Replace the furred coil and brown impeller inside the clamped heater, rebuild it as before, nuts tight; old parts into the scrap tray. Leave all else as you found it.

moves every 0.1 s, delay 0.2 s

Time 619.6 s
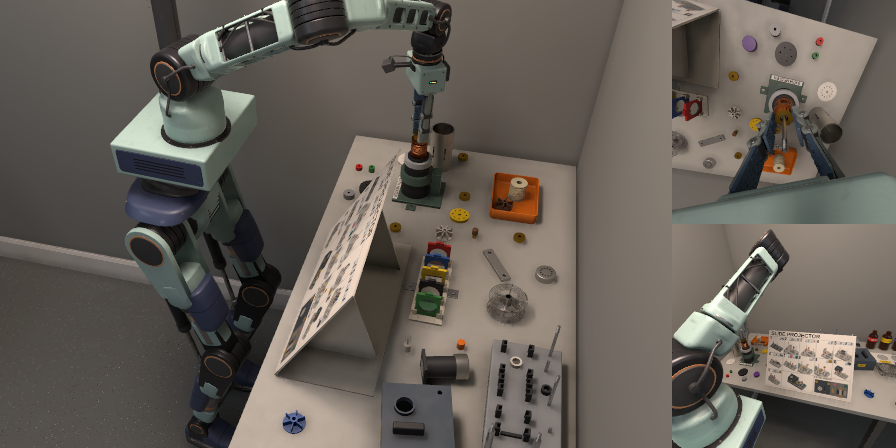C541 R548730592500600500483500599028e492629532

R500500502501557501500
R500500502501559500500
R499500502500558500500
R499500501500557500500e495487515
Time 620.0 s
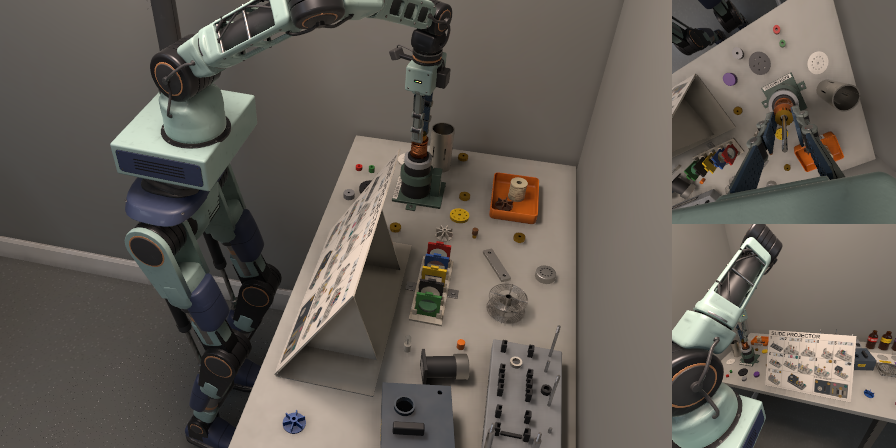C541 R548730592500600500553500585028e491625536

R499500501501558501500
R499501501501557501500
R499501501500558501500
R499501501500558501500
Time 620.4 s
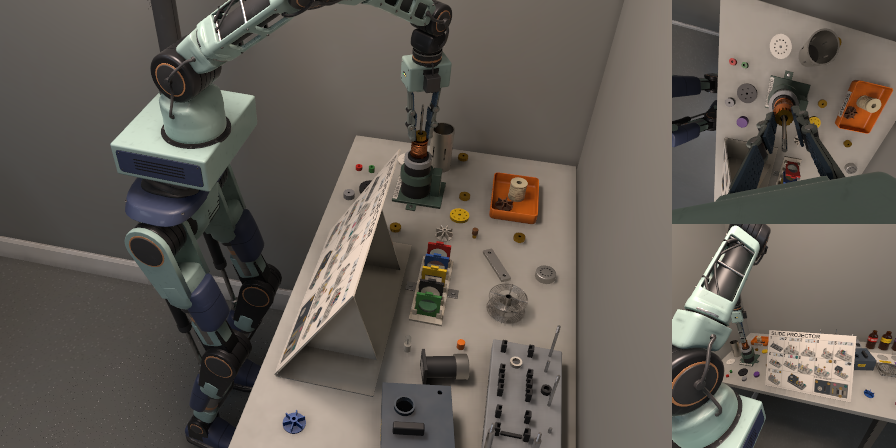C541 R548730592500600500599500514028e489618543

R499501501500558501500
R499501501500558501500
R499501501501557501500e497493515
R499501501501556501500
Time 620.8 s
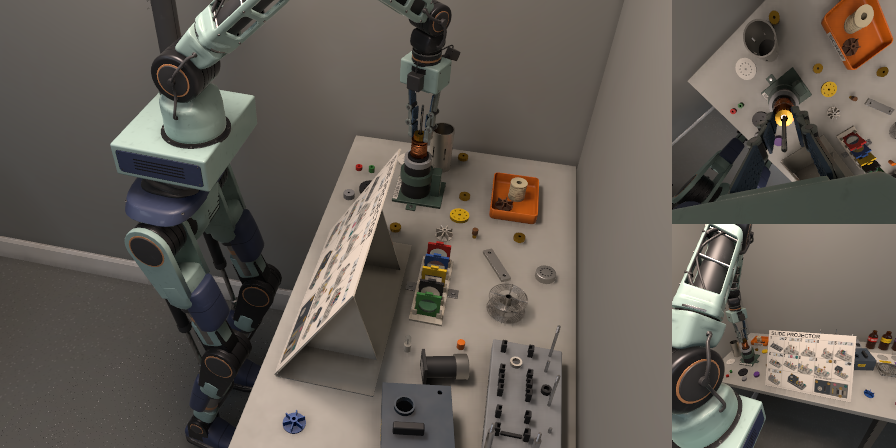C541 R548730592501600500573499431028e486613553

R499501501501558501500
R499501501501558501500
R499501501501557501500
R499501501501558500500
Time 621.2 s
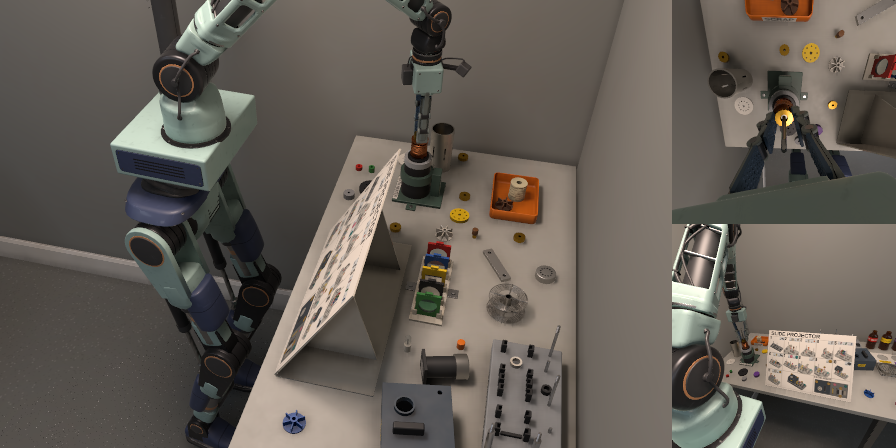C541 R548730592500600499495499400028e484609560

R499501501501558500500e496496514
R499501501501557500500
R499501501501557500500
R499501501500559500500
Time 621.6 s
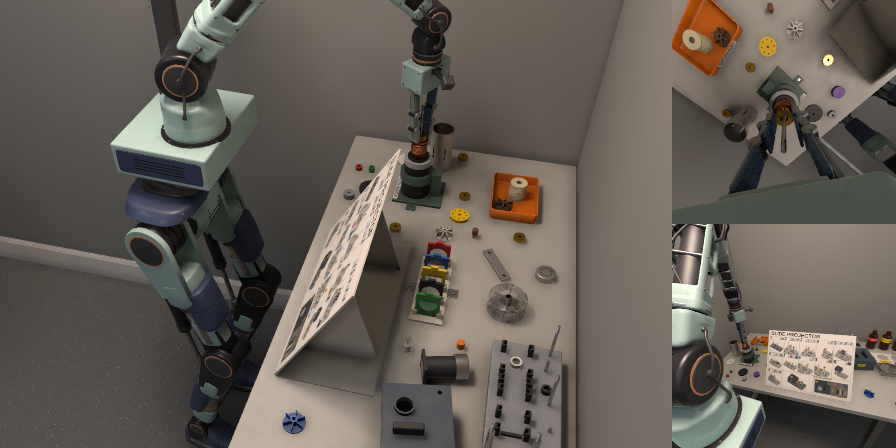C541 R548730592500600500420500440028e483608568

R499501501500558500500
R499501501500558500500
R499501501500558500500e498500514
R499501501500543500500
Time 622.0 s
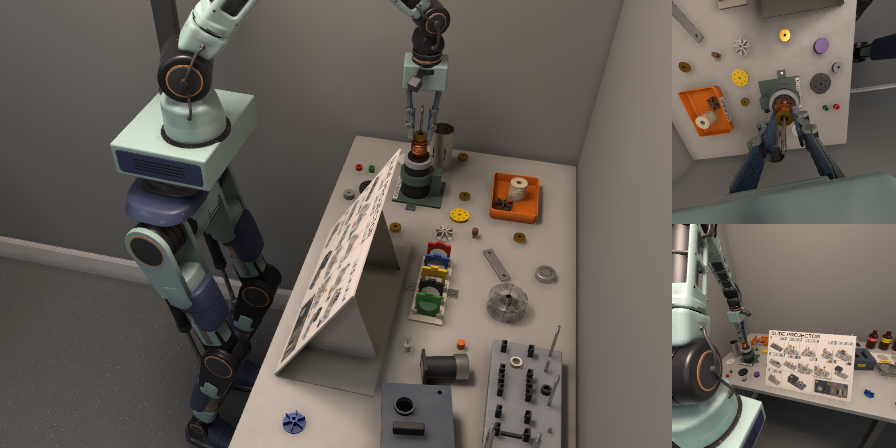C541 R548730592500600500403500524028e481606575

R500501501500521500500
hold
hold
R500501500500499500515
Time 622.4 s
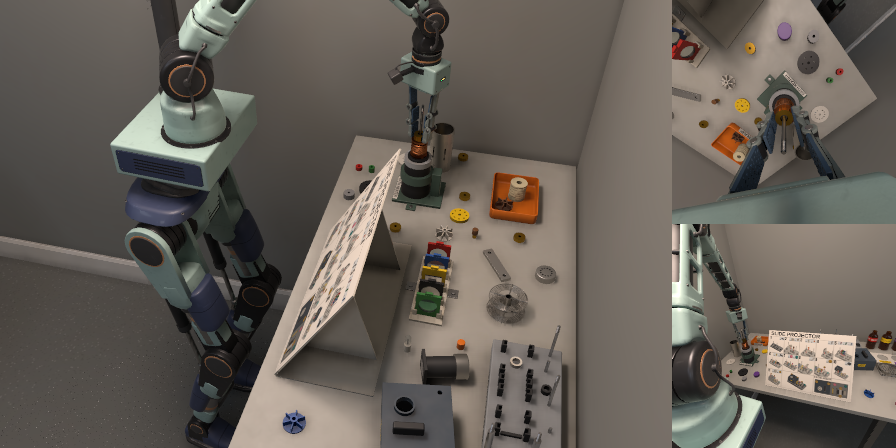C541 R548730592500600500428500569028e480606580

hold
R500501500
R500501500
R500501500500496500500
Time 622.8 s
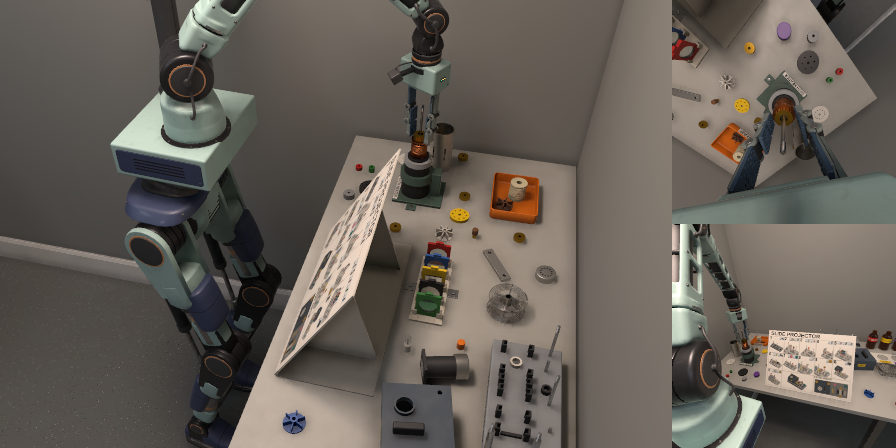C541 R548730592500600500427500569044e480606580

R500500500500476500500
R500500500500454500500
R500500499500443500500
R500500500500442500500
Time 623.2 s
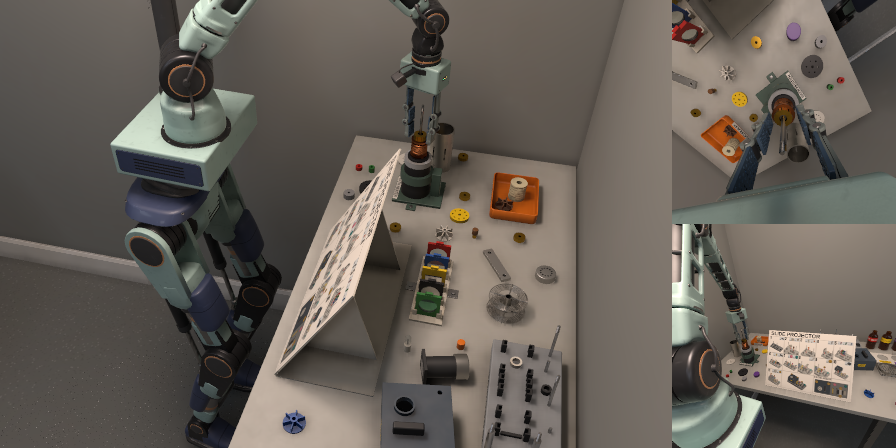C541 R548731592500600500413500549044e481606579

R500499500500442500500
R500499500500442500500
R500500500500443500500
R500500500500443500500e504504480
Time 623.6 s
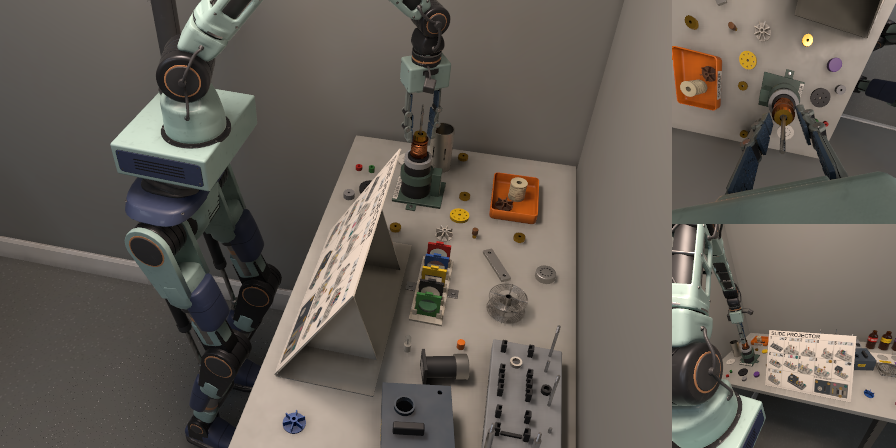C541 R548731592500600500407500463044e482607572

R500500500500442500500
R500500500500443499500
R500500501500442499500
R500500500500442500500
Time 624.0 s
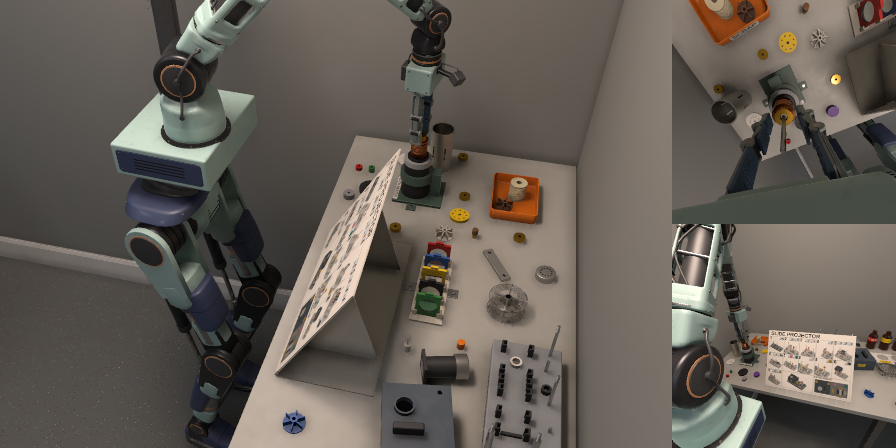C541 R548731592500600500468500405044e484609564

R500500500500442500500e506508480
R500500500500444500500
R499500500499443500500
R500500500500443499500
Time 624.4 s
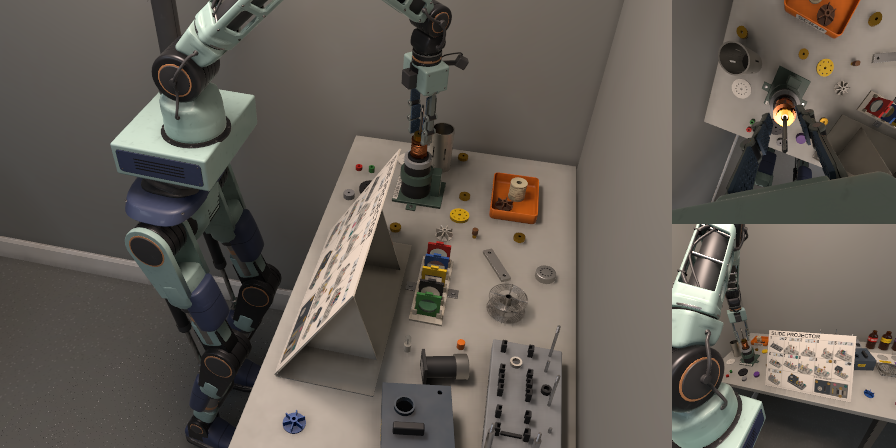C541 R548730592500600500553500416044e485611556

R500500500500443499500e505512479
R500500500500444500500
R500500500500443500500
R500500501500443499500
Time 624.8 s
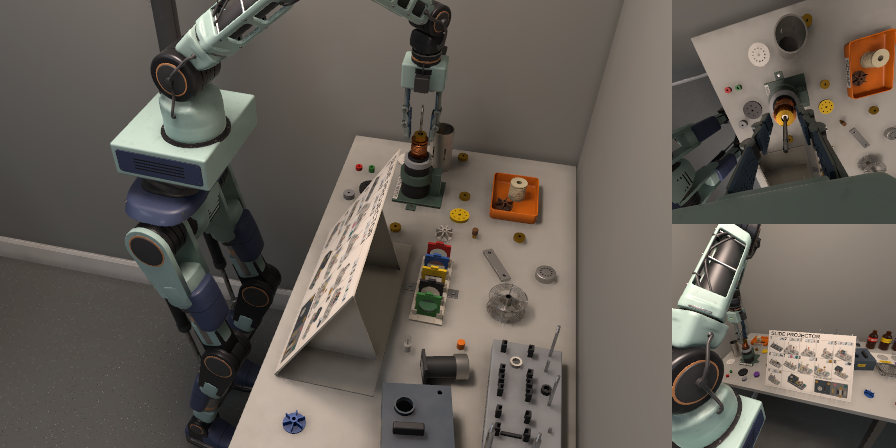C541 R548730592500600500599500487044e487615548

R500500501500443499500
R500500500500443500500e506516483
R500501500500442500500
R500501500500443499500
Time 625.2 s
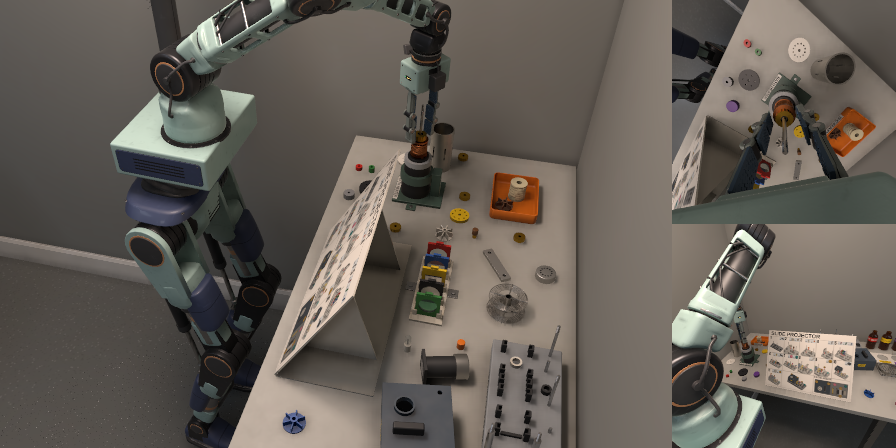C541 R548730592500600500573500568044e490621541

R500500500500443499500e504517485
R500500500500446499500
R500500500500467500500
R500500500
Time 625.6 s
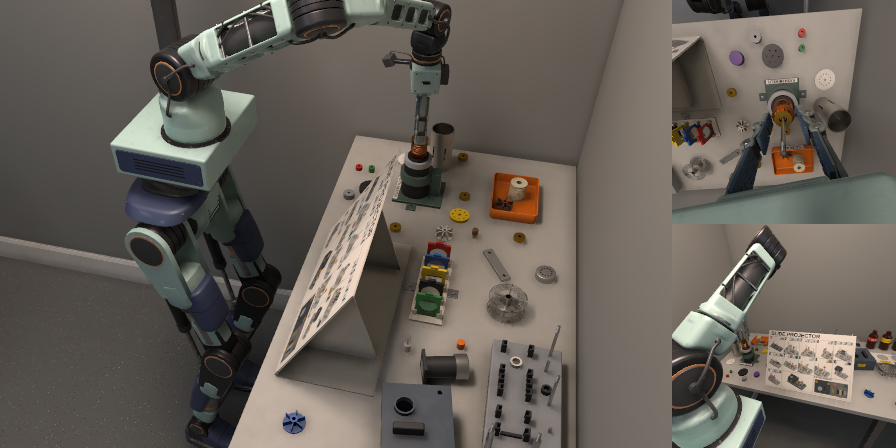C541 R548730592500600500495500600044e492628533

hold
R500500500500500500500
hold
R500500500500500499460
R500500500500500500460
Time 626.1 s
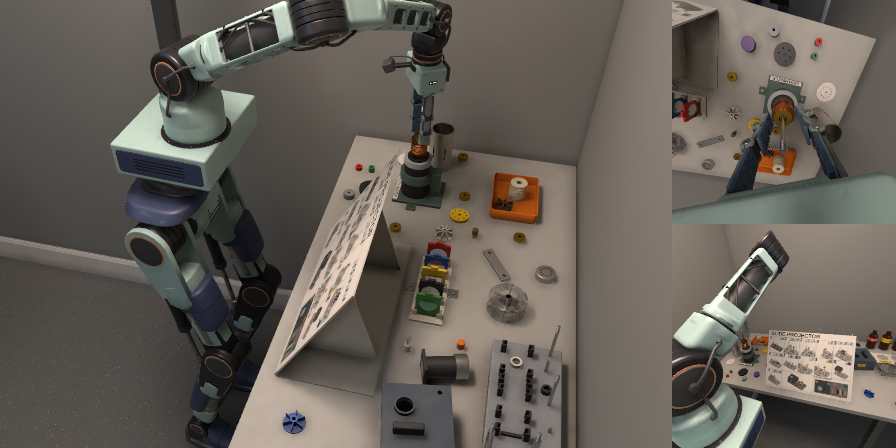C541 R548730592499600500476500597044e493631532

R500500500500500500460
R500500500500500500463
hold
hold
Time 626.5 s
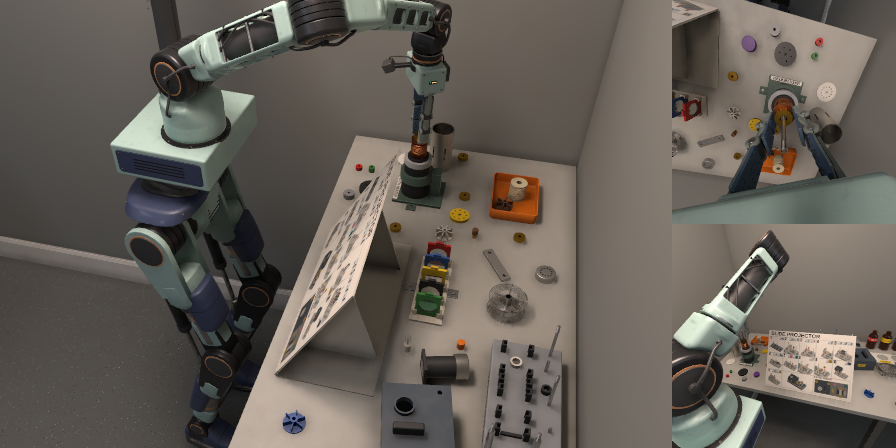C541 R548730592500600500476500597029e492630532

R500500502500504500500
R500500502500524500500
R500500502500546500500e497489509
R500500502501556501500
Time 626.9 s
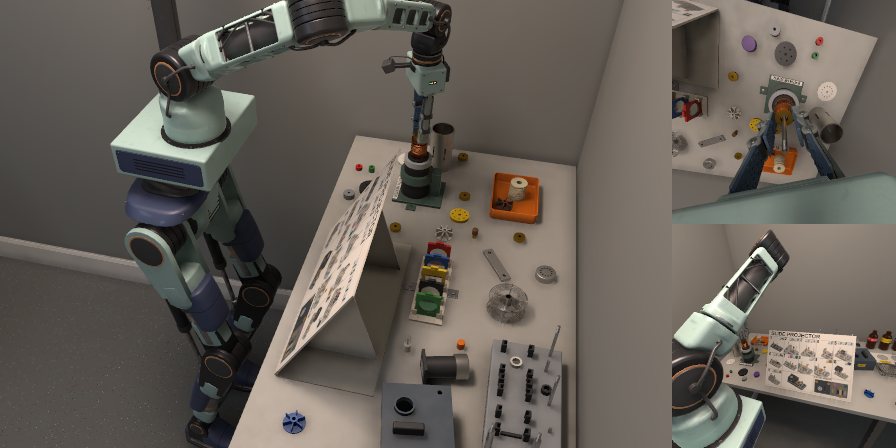C541 R548730592500600500478500598029e492630532

R500500502501557501500
R500500502500556500500
R500500502500557500500
R500501501500558501500
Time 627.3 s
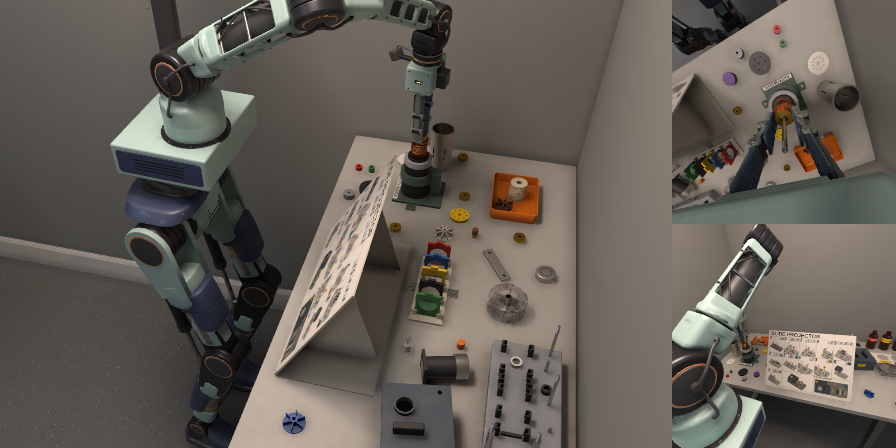C541 R548730592500600500552500585029e491624537

R499501501501556501500e496488515
R499501501500557501500
R499501501500556501500
R499501501500557501500
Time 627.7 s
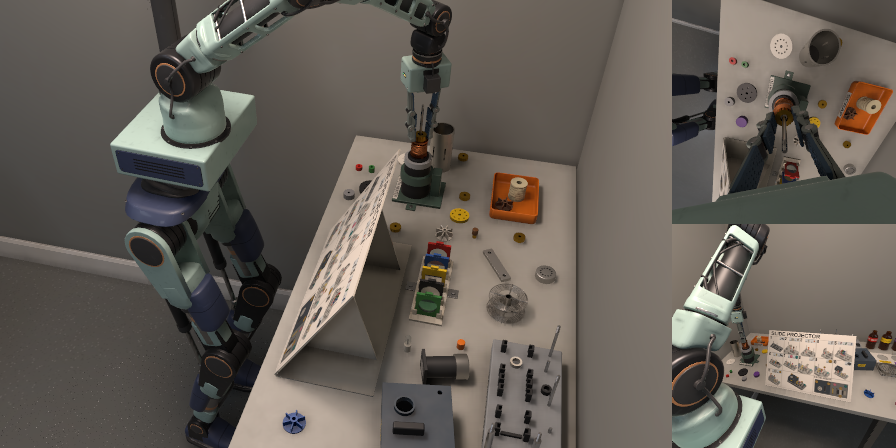C541 R548730592500600500599500515029e488618544

R499501501500557501500e496492516
R499501501501557501500
R499501501501557501500
R499501501501558501500
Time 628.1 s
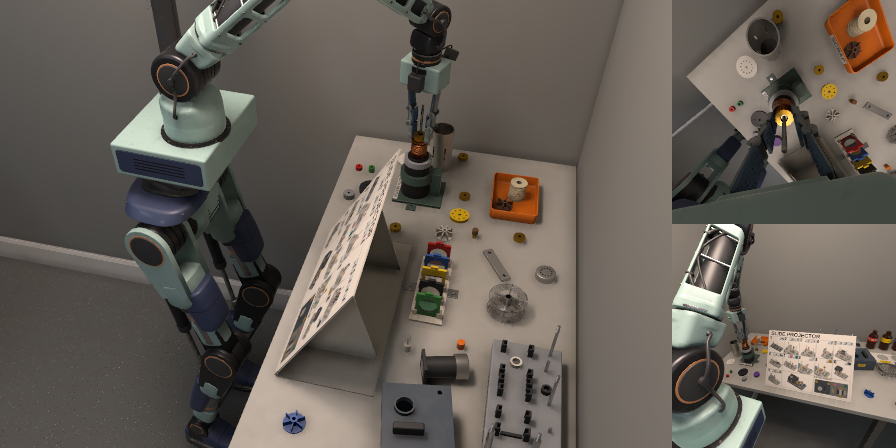C541 R548730592501600500576499435029e486613553

R499501501501556501500
R499501501501556501500
R499501501501557501500e498496514
R499501501501558500500
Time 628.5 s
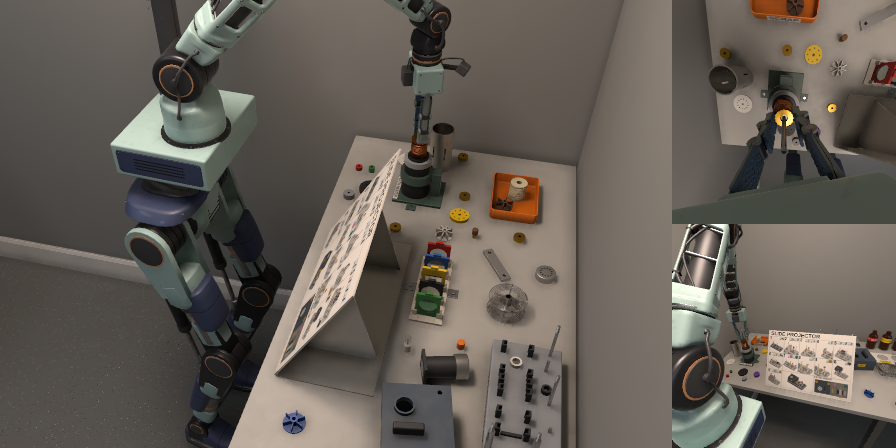C541 R548731592501600500500500400029e484610561

R499501501501556500500
R499501501501557500500
R499501501501557500500
R499501501500557500500
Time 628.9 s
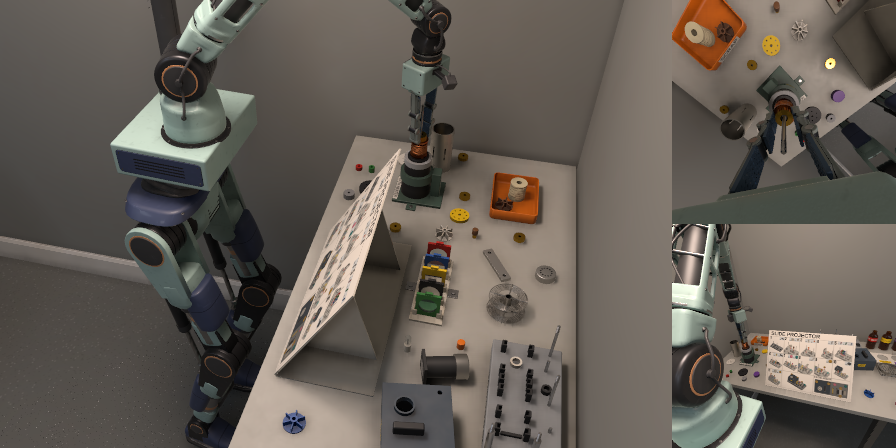C541 R548731592500600500424500435029e483608568

R499501501500556500500e497499514
R499501501500557500500
R499501499500555500500
R499501499500538500500
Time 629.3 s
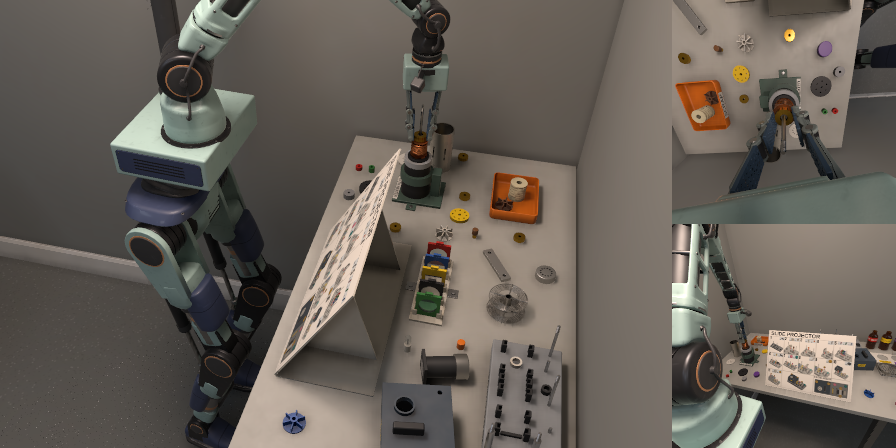C541 R548731592500600500403500525029e481607577

R499501499500520501500
R499501499500509501500
hold
R500501500500501500500
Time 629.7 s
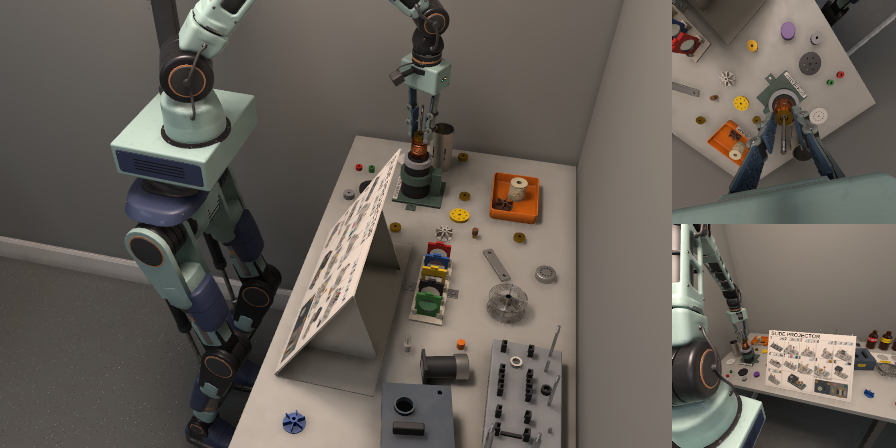C541 R548731592500600500425500566029e481607580

hold
R500501500500501500513
hold
R500501500
R500501500
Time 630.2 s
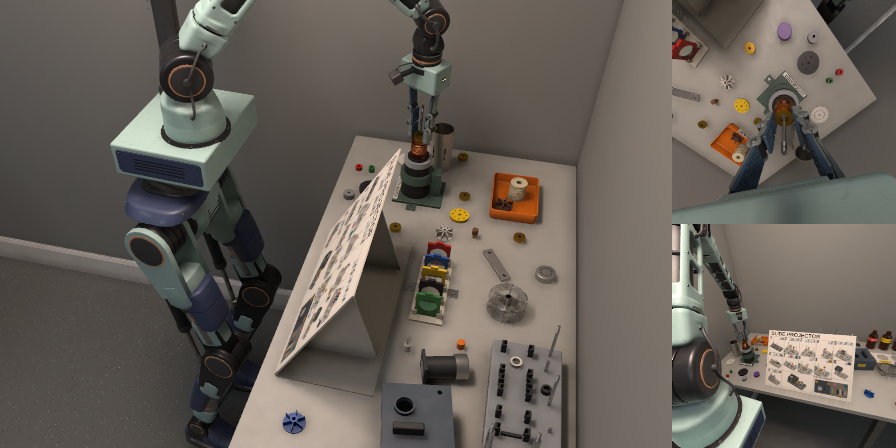C541 R548731592500600500427500569030e481607580

hold
hold
R500492500500497500500
R500481500500491500500
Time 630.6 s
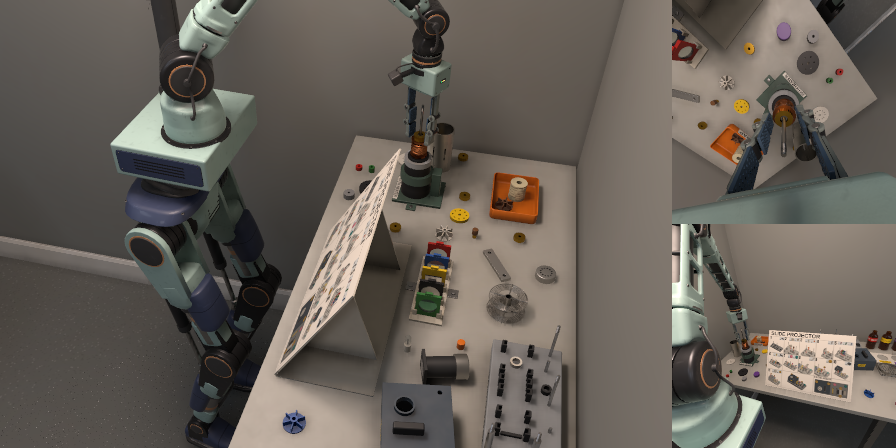C541 R548731592500600500428500569042e481607580

R500466500500479500500
R501456500500468500500
R502453498500463500500
R506457494500462500518
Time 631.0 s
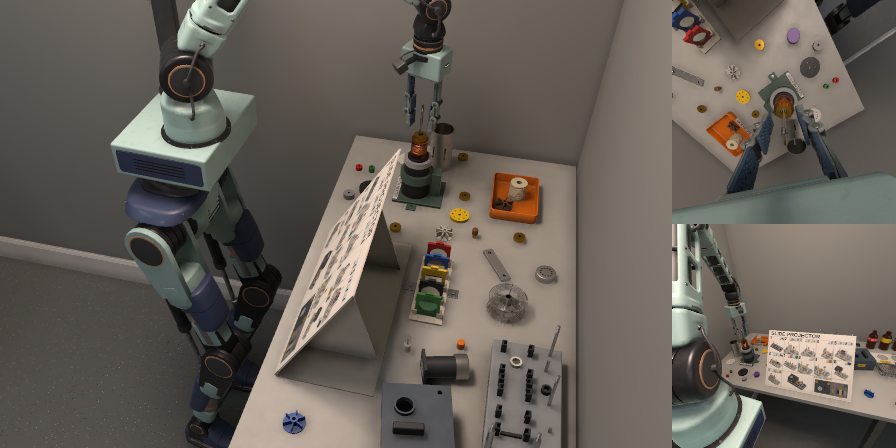C541 R548718592500600500410500544042e475602577

R516473484500462500500
R527489474500461500500
R536501466499458501500
R537508464499456500500
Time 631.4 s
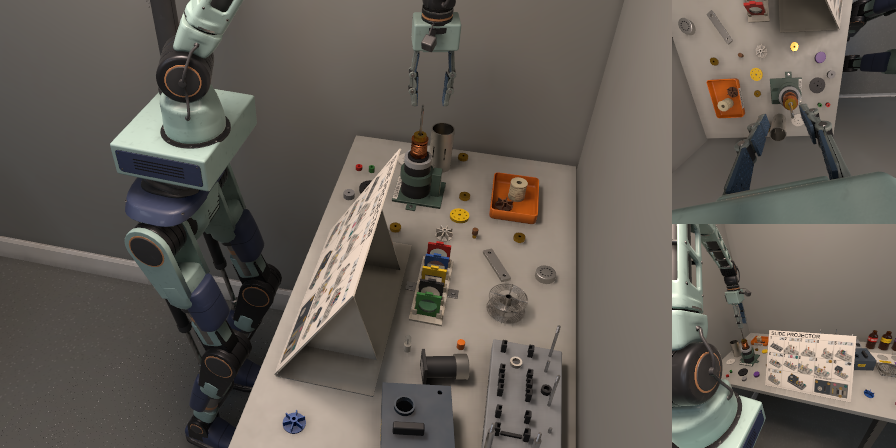C541 R553705587501600500400501494060e473600573

R534519467500451500500
R528530472500447500500e529528473
R520544481500447499500
R511551490500450499500
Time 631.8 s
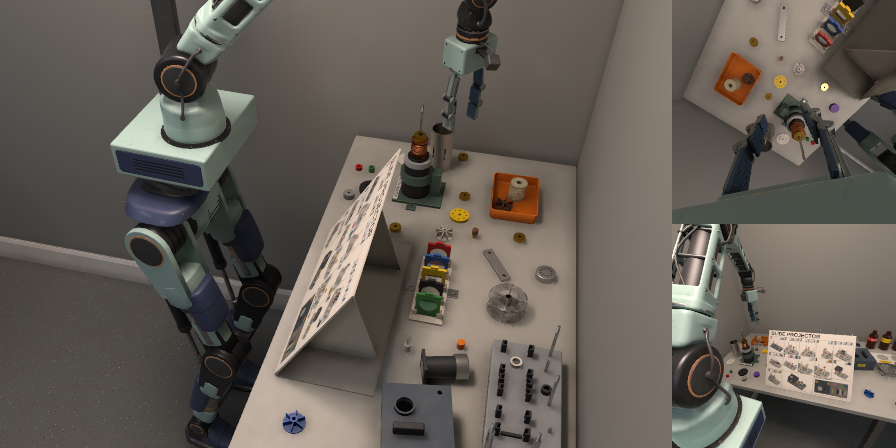C541 R570712571499600500436499424060e489613561

R504554497500454499500
R501556500500458499500
R500555501500470499500
R499555501500481499500
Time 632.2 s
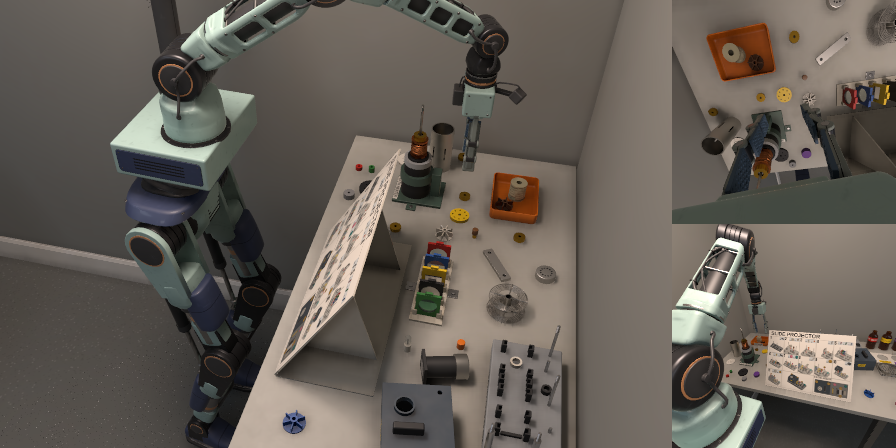C541 R573733568499600500493500400060e495622555

R499553500500491499500
R499548500
R500533501
R500520500
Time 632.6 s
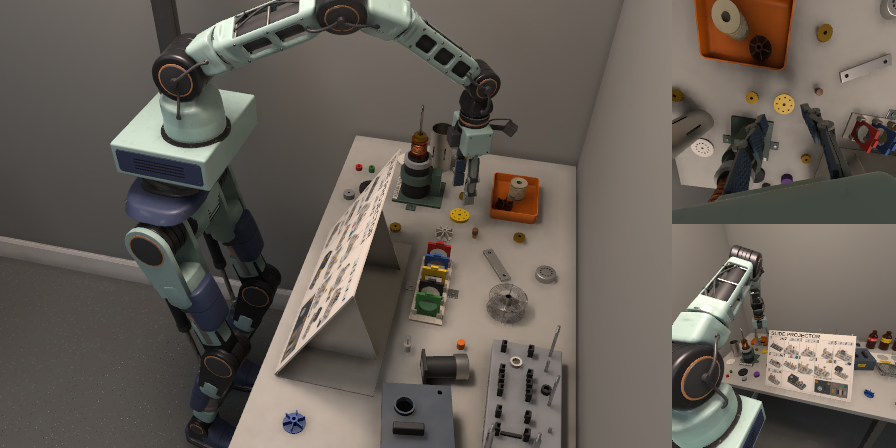C541 R573759568500600500518500402060e504637553

R500509500
R500504500
hold
hold
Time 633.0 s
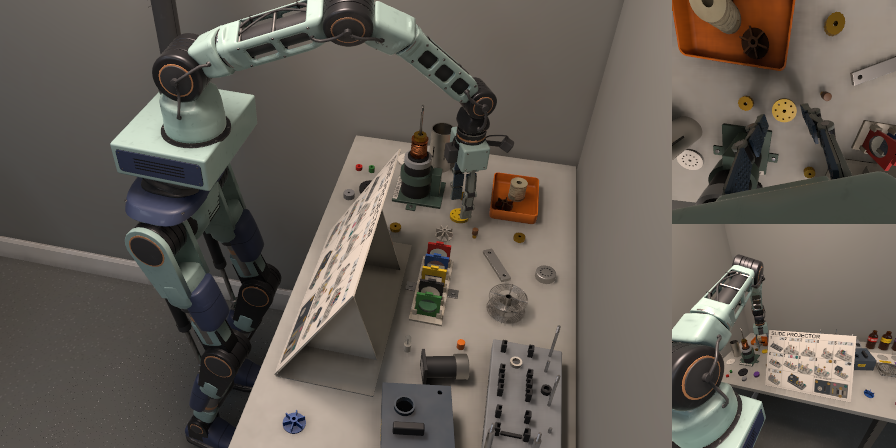C541 R573764568500600500518500402060e506640553

R499504500e500503497
R499509500e502506497
R499512500e503508499
R499512500
R499511500
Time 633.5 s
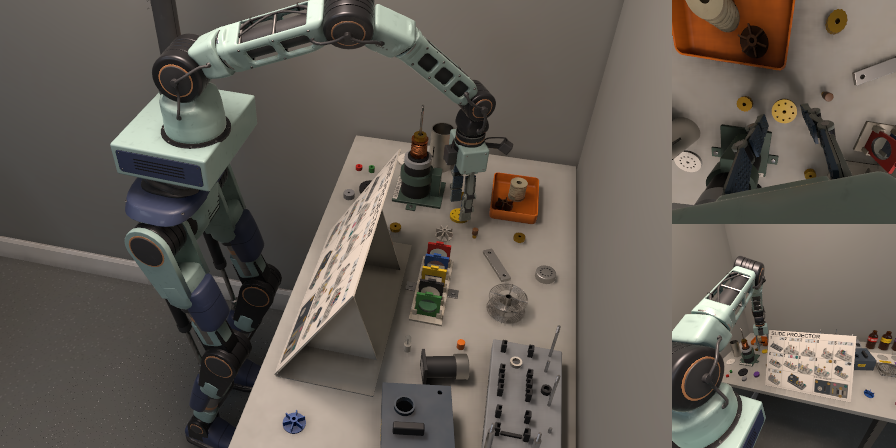C541 R572766568500600500518500402060e506642552

R500507500
R500504500
hold
hold
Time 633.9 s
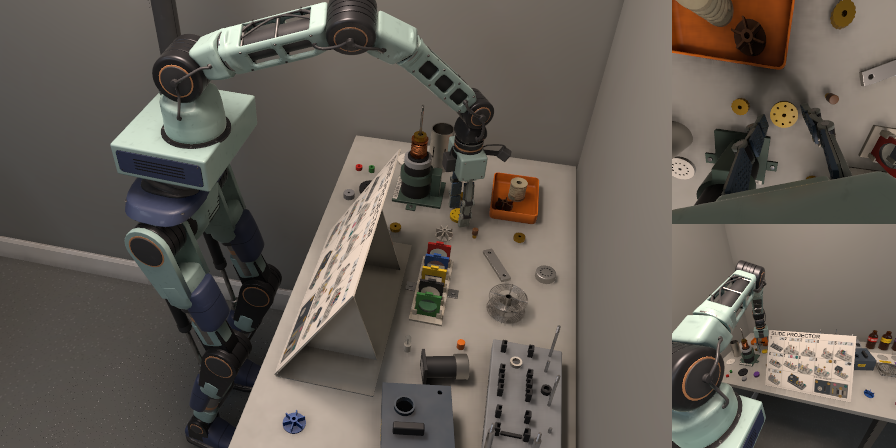C541 R572771568500600500518500402060e507644553

R500500500500500500460
R500500500500500500460
R500500500500500500460
R500500501500500500460
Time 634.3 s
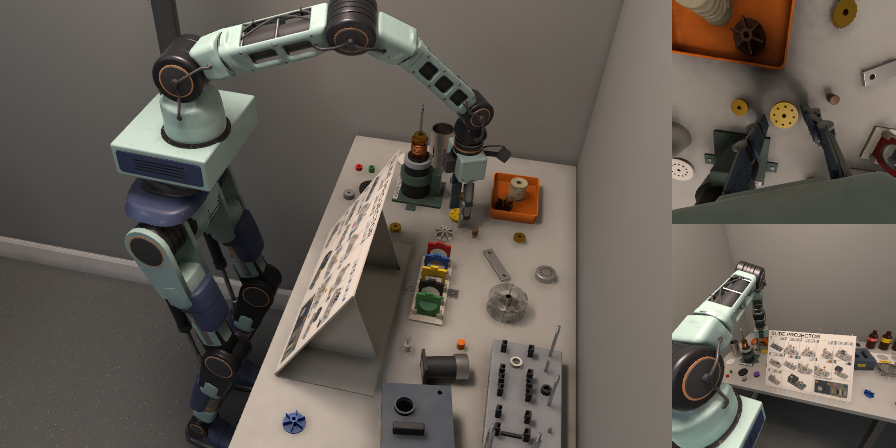C541 R572771568500600500518500402057e507645553

R500500500500500500490
R500500500500500500490
R500500500500500500490
hold
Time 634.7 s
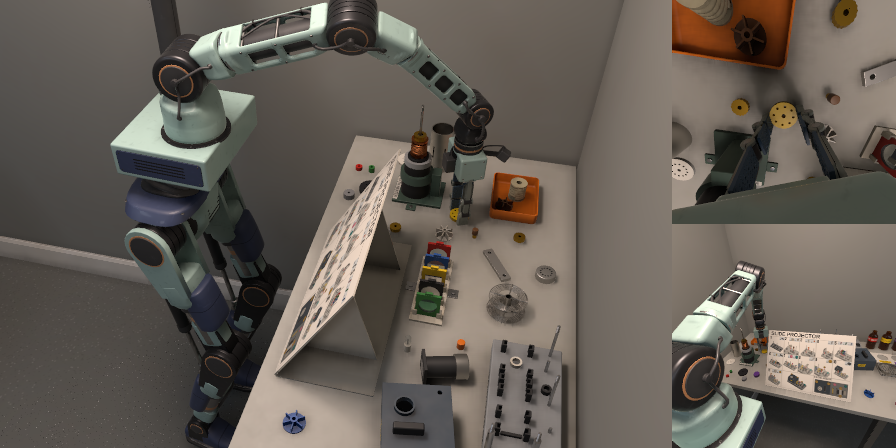C541 R572771569500600500518500402042e507645553

hold
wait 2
R500494500
R500486500
R500473500
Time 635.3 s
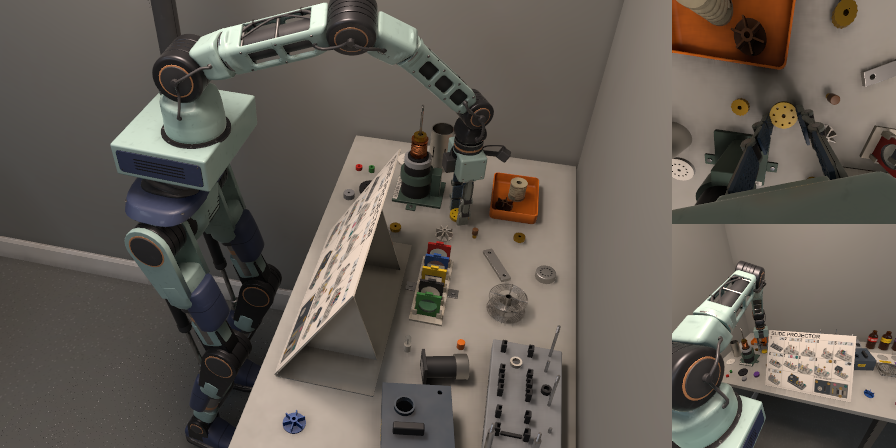C541 R572771569500600500518500402041e507645553

R500462499
R500453499
R500449500
R500448500
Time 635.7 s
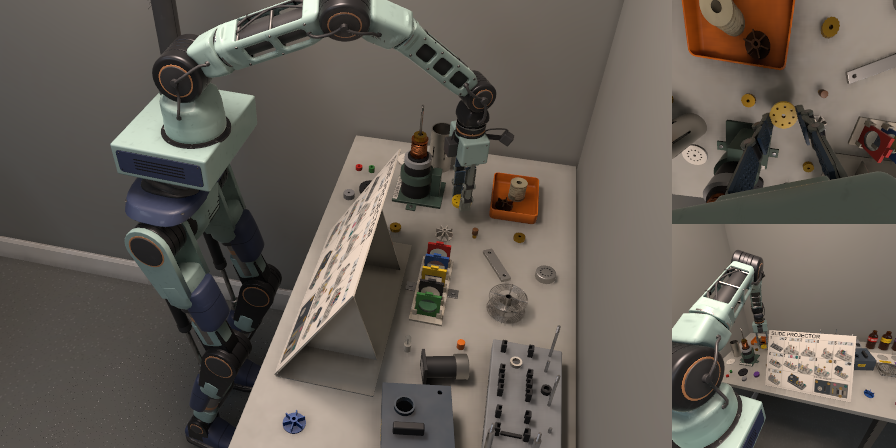C541 R572758568501600500518500402041e504637552

R500449500
R500450500
R500449500
R499449501e486482499
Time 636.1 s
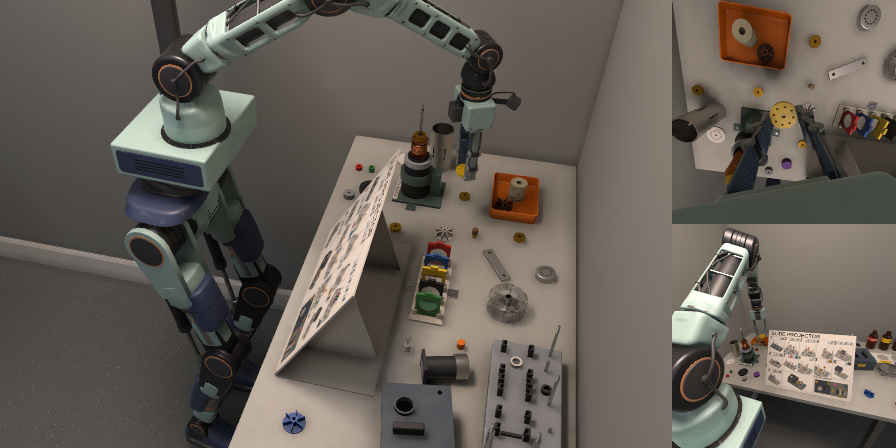C541 R572735568500600500518500402041e497625553

R497450503
R490455510
R481461520
R472472528
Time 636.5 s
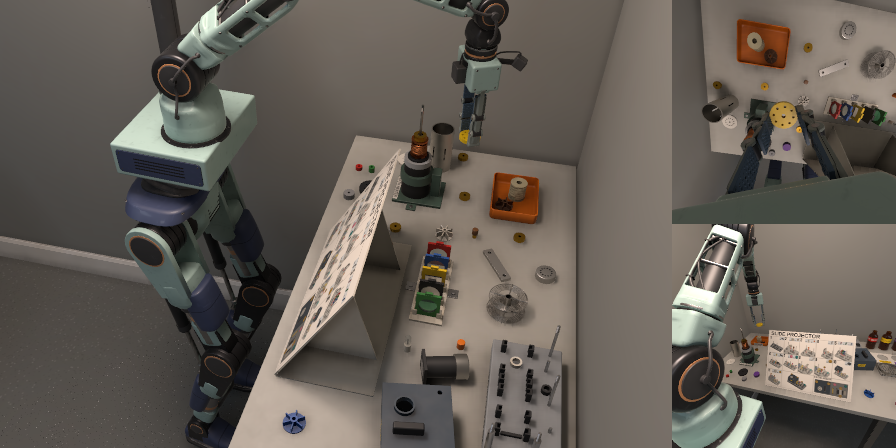C541 R571713569500600500518500402041e490616553

R467483533
R466493535
R467499533
R475505525
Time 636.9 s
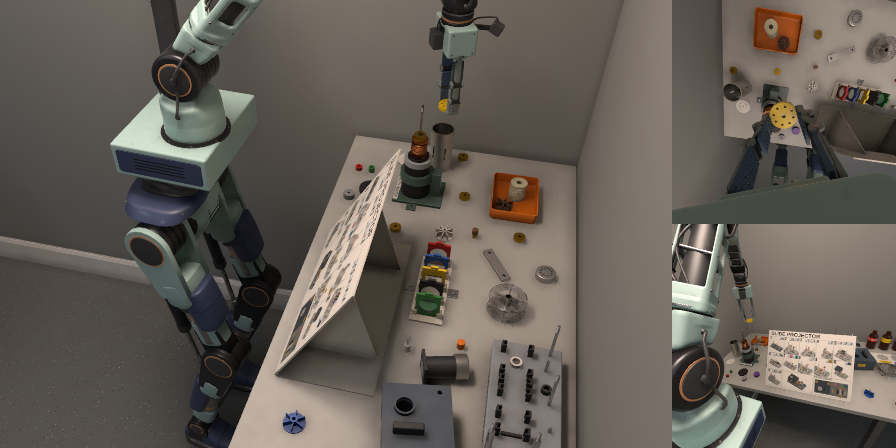C541 R558702582501600500518499402041e480606558

R483509516
R492511508
R497511503
R499508501
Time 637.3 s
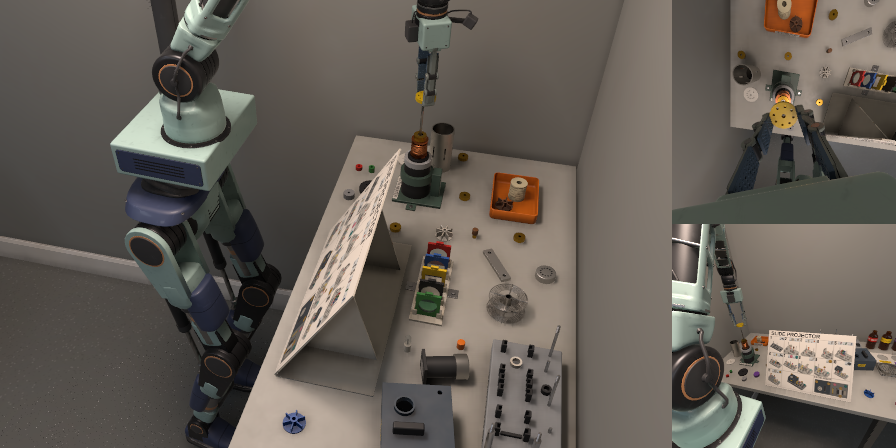C541 R548704592500600500518500402041e473601562

hold
hold
hold
R500501499
R499503499
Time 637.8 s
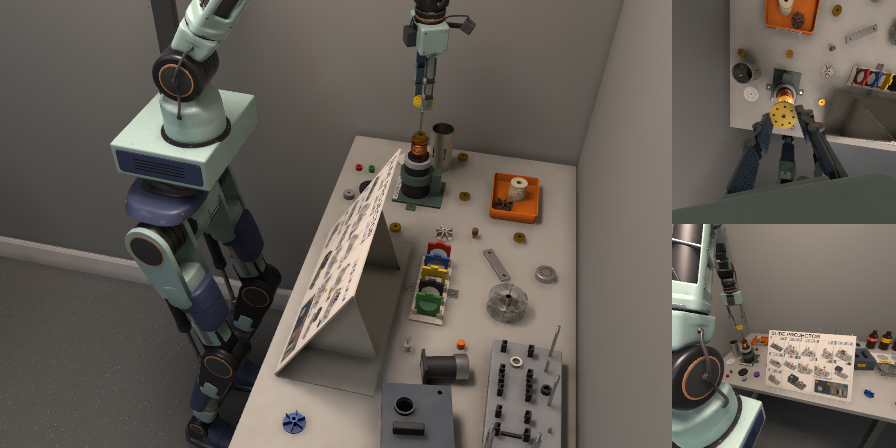C541 R548707592500600500518500402041e474601562

R499505499
R500506500
R500506500
R500505500
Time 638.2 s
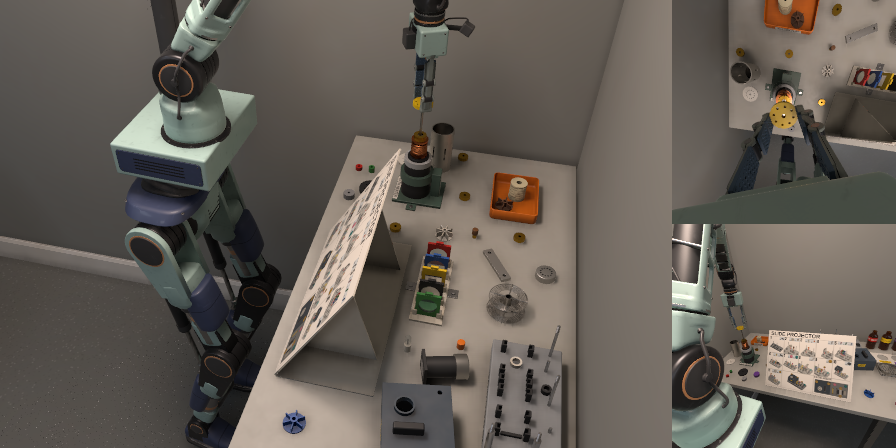C541 R548709592500600500518500402041e474601562

hold
hold
hold
R500502500
R500504500
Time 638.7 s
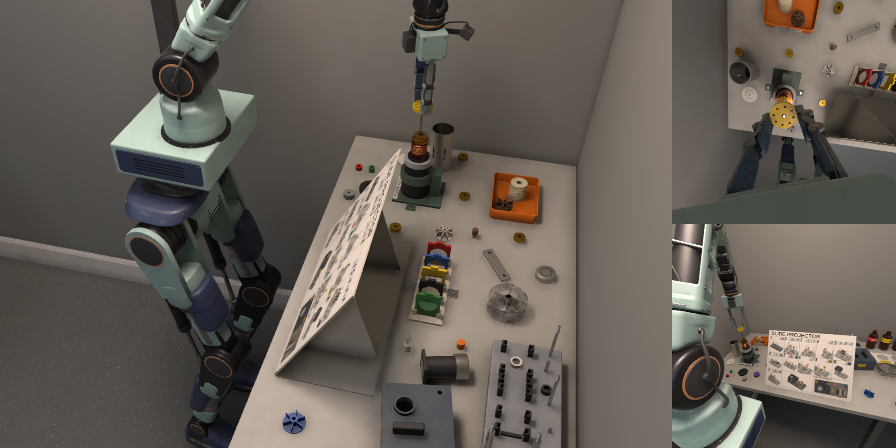C541 R548710592500600500518500402041e475602562

R500505500
R500505500
R500505500
R500505500
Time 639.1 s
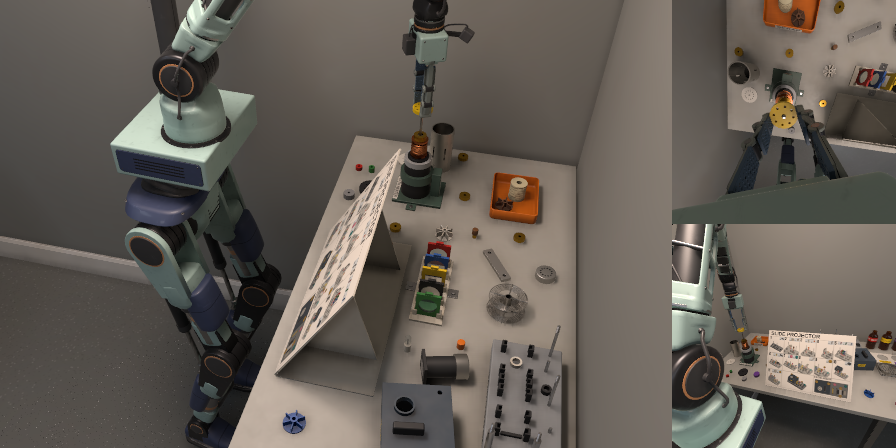C541 R548712592500600500518500402042e476602562

hold
hold
R499505500
hold
R498505499
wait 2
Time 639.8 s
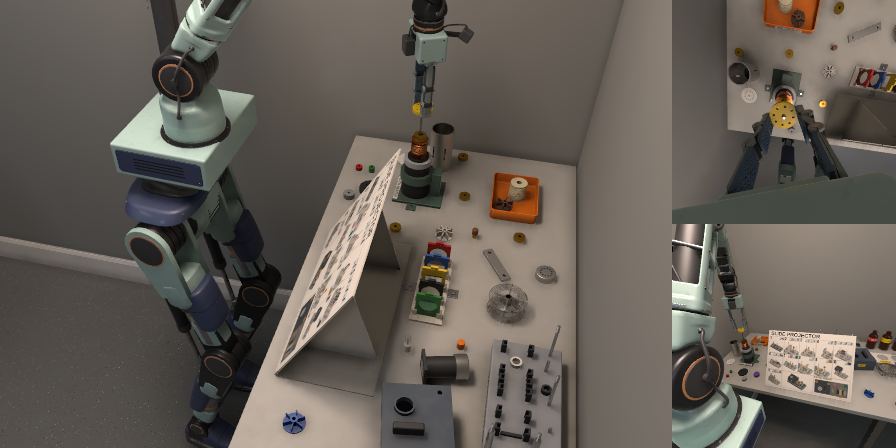C541 R548712592501600500518500402042e476602562

R500505500
R502505501
hold
R503505501
hold
